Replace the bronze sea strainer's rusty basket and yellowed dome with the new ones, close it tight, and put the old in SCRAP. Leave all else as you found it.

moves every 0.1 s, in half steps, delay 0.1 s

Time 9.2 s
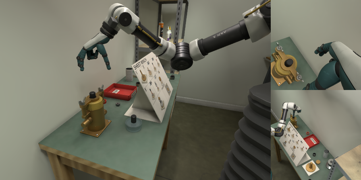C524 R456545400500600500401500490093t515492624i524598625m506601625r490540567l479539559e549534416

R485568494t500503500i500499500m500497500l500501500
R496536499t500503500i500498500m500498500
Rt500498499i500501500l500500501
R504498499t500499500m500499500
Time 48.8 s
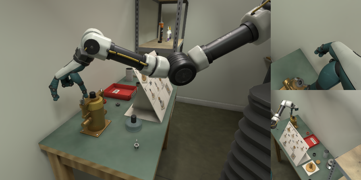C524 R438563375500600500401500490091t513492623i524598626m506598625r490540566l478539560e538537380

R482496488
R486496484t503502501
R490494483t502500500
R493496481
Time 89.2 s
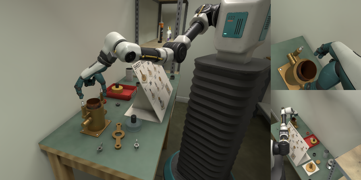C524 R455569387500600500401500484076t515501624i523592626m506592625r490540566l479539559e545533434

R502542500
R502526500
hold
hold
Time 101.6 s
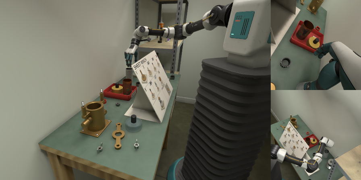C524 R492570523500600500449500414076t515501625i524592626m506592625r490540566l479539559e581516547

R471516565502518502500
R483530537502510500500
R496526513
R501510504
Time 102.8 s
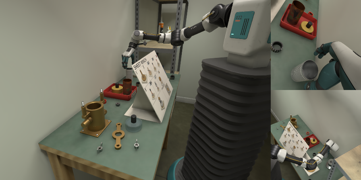C524 R486579536500600500440500420076t515501625i524592626m506592625r490540566l479539559e576526540

R504526497
hold
hold
hold
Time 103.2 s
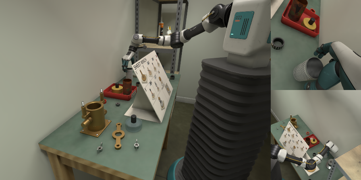C524 R486584536500600500440500420076t515501625i524592626m506592625r490540566l479539559e575529538

hold
hold
R502496500
hold
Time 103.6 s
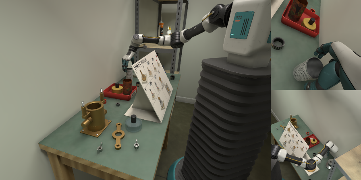C524 R486584536500600500440501420076t515501625i524592626m506592625r490540566l479539559e575529538

hold
hold
Rt500505500i500495500m500494500
Rt500511500i500489500m500488500
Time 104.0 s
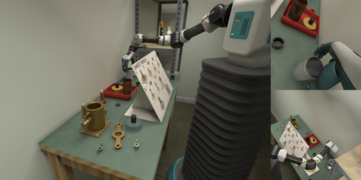C524 R486584536500600500440501420076t515501625i524592626m506592625r490540566l479539559e575529538

Rt500511500i500489500m500488500
Rt500511500i500489500m500489500
Rt500509500i500495500m500495500
Rt500503500i500495500m500499500
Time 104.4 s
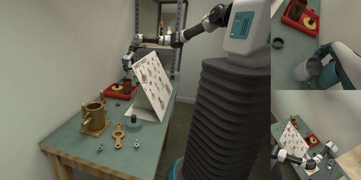C524 R486584536500600500440501420053t515512625i524581626m506580626r490540566l479539559e575529538

Ri500498499m500498499
Rt500508499i499495499m500494498r500501498l500500498
Rt501516498i499492499m500491498r500500497
Rt501517497l501500497
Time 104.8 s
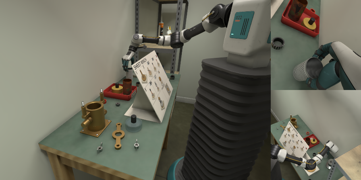C524 R486584536500600500440501420050t515513625i524578625m506578625r490540565l478540558e575529538

R504490497t501518497i499490499m500490498r500500497
R503466492500504500500r500500497l501501498
R500438484500508502500l501501498
R495410466500520502500r500500497l500500498
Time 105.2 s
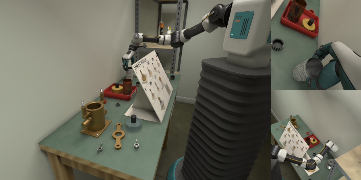C524 R485581535500600500439501421048t515514624i524578625m506577625r490540561l479540555e576528539

R493396449500530500500l500500498
R493390432500538500500
R491394424500542500500r500501498l500501498
R489396423498544500500
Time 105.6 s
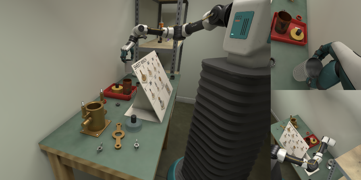C524 R484565528500600501427501431048t515514624i524578625m506577625r491540559l479540553e580517547

R487400425498544500500
R487400425498544500500r499501499l500501499
R488404427500542500500
R489414437500536500500
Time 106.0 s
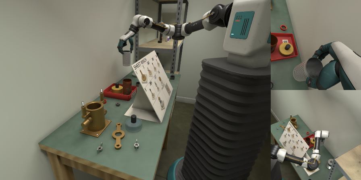C524 R482544512500600500409500458048t515514624i524578625m506577625r490541557l478542552e578516546

R491432451500528500500r500501499
R496460470500516500500
hold
R504494497
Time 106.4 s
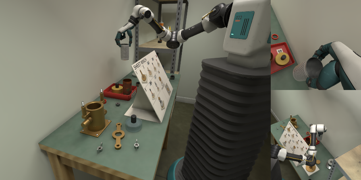C524 R480533504500600500404500473048t515514624i524578625m506577625r490542556l478542551e567529533

hold
hold
hold
hold
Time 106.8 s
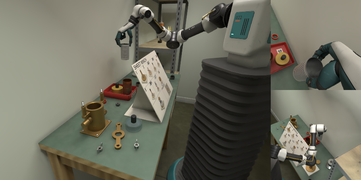C524 R480533504500600500404500473048t515514624i524578625m506577625r490542556l478542551e567529532

R501498496
hold
hold
hold
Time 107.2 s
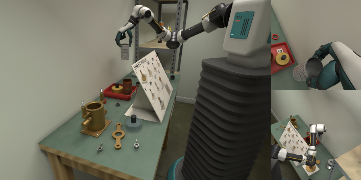C524 R480534504500600500404500473048t515514624i524578625m506577625r490542556l478542551e567529532

hold
B502505501
B505513502
B510523503
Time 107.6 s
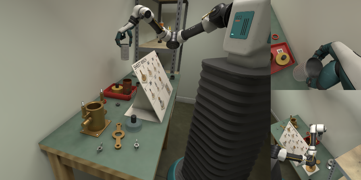C524 R480534504500600500404500473048t515514624i524578625m506577625r490542556l478542551e567529532

B514532505
R498496486 B517541506
B519548507
B522555508
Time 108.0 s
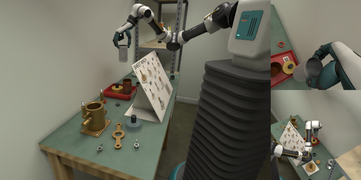C524 R478533485500600500404500471048t515514624i524578625m506577625r490542556l478542551e564529517

B524560509
B526564510
B527565510
B528567510
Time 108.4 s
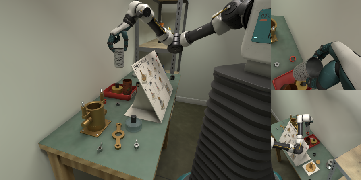C524 R475534454500600500405500469048t515514624i524578625m506577625r490542556l478542551e561529490

B527565510
B525563510
B524559509
B522555508
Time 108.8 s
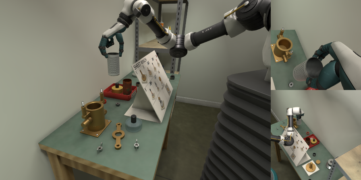C524 R472534420500600501406500466048t515514624i524578625m506577625r490542556l478542551e557529458

B520550507
B517542506
B514532505
B510523504
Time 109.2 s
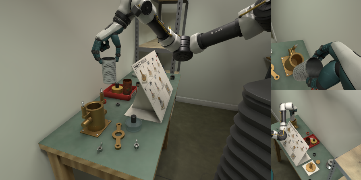C524 R471534395500600501407500464048t515514624i524578625m506577625r490542556l478542551e555529435

B506514503
hold
hold
hold
